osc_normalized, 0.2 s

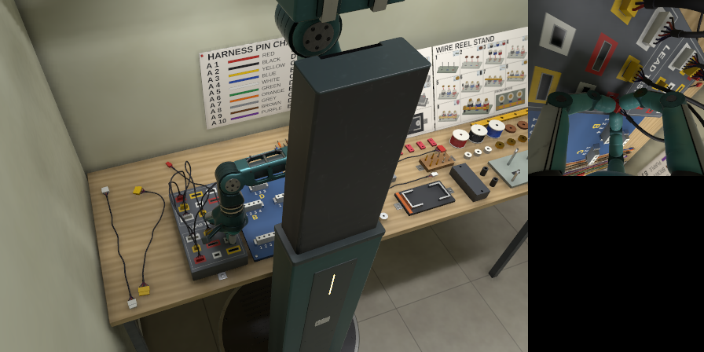R 128 182 833, 43 4 -90, 90 -5 42, 9, tips 0 -10 134, 12 7 137, -13 8 137. Base. Camera -630 386 1924, 61 -26 -75, -38 -93 2

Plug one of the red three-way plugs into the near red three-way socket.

[-0.013, 0.004, -0.002, 0.005, 0.087, 0.011, 1.00, 0.000, 0.044, -0.044, 0.019, -0.013, 0.037, -0.012, -0.013, 0.031, 0.000, 0.000, 0.000]
